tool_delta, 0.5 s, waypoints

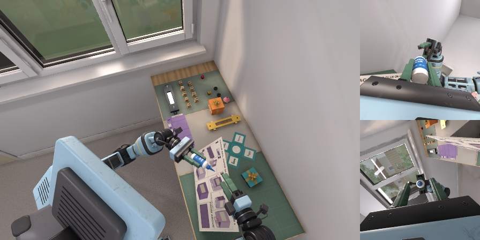R 126 731 133, -36 28 89, -3 95 -31, 52. L 38 746 214, 77 -15 -62, -63 -26 -73, 31. Base. Camera 1142, -5 87 48, 100 6 0

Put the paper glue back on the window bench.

R498500503500500500501 L502504516499501500495
